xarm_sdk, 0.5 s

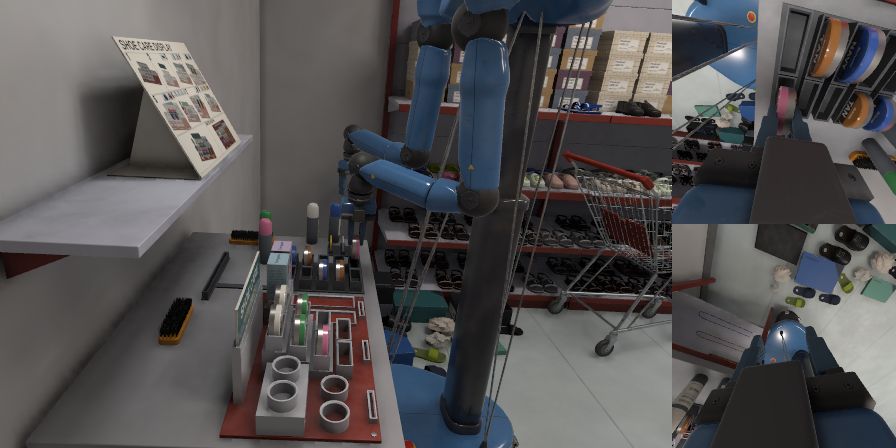R 294 -484 927, 1 0 -100, -79 -62 -1, 59. L 292 36 929, 0 -9 -100, 100 0 0, 21. Base. Camera 381 1239 1421, -2 -94 -35, -100 0 5
right.set_servo_cartesian([294.4, -483.9, 926.6, -179.4, -0.2, -52.0])
right.set_gripper_position(538)
left.set_servo_cartesian([291.6, 35.7, 929.4, 179.7, 5.2, 90.0])
left.set_gripper_position(186)
base.move(0.0, 0.0, 0.0)

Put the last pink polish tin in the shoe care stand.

right.set_servo_cartesian([294.5, -483.9, 926.5, -179.4, -0.2, -52.0])
left.set_servo_cartesian([342.6, 113.5, 982.7, 180.9, 3.7, 90.0])
left.set_gripper_position(105)
base.move(0.0, 0.1, 0.0)
